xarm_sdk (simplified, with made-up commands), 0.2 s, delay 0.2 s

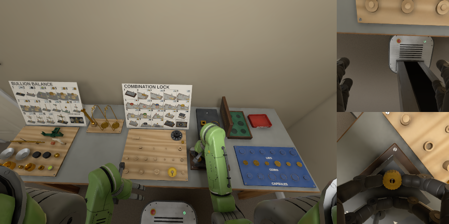R 370 -164 72, 0 0 -100, 65 76 0, 21, tips 18 -19 131, 18 18 130, -18 6 131, -18 -7 130. L 188 187 121, 0 0 -100, 0 -100 0, 126, tips 18 74 147, 18 -74 147, -18 -74 147, -18 74 147. Base. Camera 105 2 809, 61 1 -79, 2 -100 0
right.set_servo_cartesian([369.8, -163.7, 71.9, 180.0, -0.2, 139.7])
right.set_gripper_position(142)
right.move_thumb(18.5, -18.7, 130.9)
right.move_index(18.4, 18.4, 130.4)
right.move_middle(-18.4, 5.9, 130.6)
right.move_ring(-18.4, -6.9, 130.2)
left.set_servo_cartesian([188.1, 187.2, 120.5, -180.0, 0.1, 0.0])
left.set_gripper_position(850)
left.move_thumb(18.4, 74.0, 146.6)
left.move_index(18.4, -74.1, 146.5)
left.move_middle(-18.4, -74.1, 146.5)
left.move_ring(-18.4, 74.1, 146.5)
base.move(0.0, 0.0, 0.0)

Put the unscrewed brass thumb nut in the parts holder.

right.set_servo_cartesian([371.7, -159.0, 71.9, 179.9, -0.2, 156.7])
right.set_gripper_position(32)
right.move_thumb(18.5, -8.2, 126.0)
right.move_index(18.4, 5.7, 123.8)
right.move_middle(-18.4, -7.3, 122.9)
right.move_ring(-18.4, 5.1, 122.4)
left.set_servo_cartesian([188.0, 187.2, 120.6, -180.0, 0.1, 0.0])
base.move(-0.2, -0.1, 0.0)
